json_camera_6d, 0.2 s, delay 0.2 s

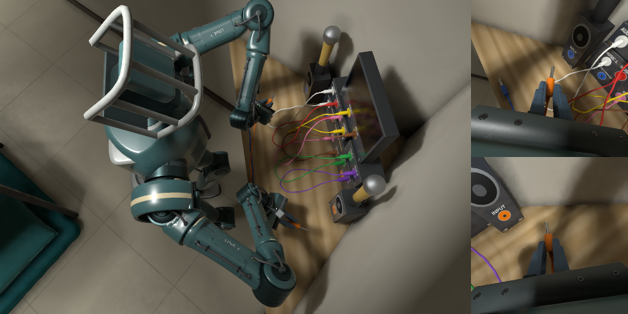R 191 223 1083, 72 51 47, -40 86 -32, 13. L 116 -194 1166, 46 -37 80, 82 52 -23, 13. Base. Camera 1981, -5 -35 -94
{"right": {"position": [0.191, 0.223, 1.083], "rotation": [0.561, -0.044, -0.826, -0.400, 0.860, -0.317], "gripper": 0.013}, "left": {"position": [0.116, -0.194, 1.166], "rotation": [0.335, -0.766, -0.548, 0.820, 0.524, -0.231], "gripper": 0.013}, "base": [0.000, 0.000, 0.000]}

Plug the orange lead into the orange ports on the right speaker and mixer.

{"right": {"position": [0.232, 0.203, 1.093], "rotation": [0.616, -0.218, -0.757, -0.109, 0.928, -0.356], "gripper": 0.000}, "left": {"position": [0.148, -0.139, 1.121], "rotation": [0.476, -0.640, -0.603, 0.613, 0.733, -0.295], "gripper": 0.000}, "base": [0.000, 0.000, 0.000]}
